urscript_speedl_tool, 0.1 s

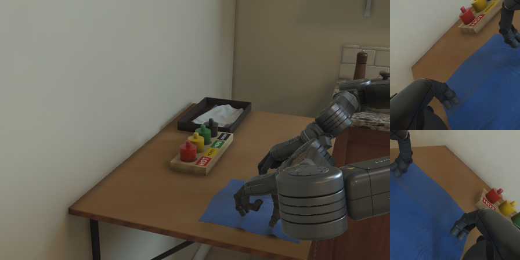R 234 599 1161, -10 100 2, -97 -10 21, 58, tips 15 9 125, 23 82 125, 7 82 125, -10 40 66, -21 38 60. L 158 599 989, -8 100 6, 82 10 -57, 58, tips 15 -10 125, 24 -83 125, 6 -83 125, -10 -40 66, -22 -39 60. Base. Camera 1531, 0 36 93, 100 -1 0

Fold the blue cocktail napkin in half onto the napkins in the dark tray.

speedl(in_tool([-0.014, 0.031, 0.010, 0.10, 0.01, 0.00]), a=5) # right
rq_move(120) # right
set_thumb([0.000, 0.012, 0.000]) # right
set_index([0.000, 0.000, 0.000]) # right
set_middle([0.000, 0.000, 0.000]) # right
set_ring([0.000, 0.000, 0.000]) # right
set_little([0.000, 0.000, 0.000]) # right
speedl(in_tool([-0.004, -0.034, 0.011, 0.00, 0.00, 0.00]), a=5) # left
rq_move(119) # left
set_thumb([0.000, 0.000, 0.000]) # left
set_index([0.000, 0.024, 0.000]) # left
set_middle([0.000, 0.023, 0.000]) # left
set_ring([0.000, 0.000, 0.000]) # left
set_little([0.000, 0.000, 0.000]) # left
set_base([0.000, 0.000, 0.00])
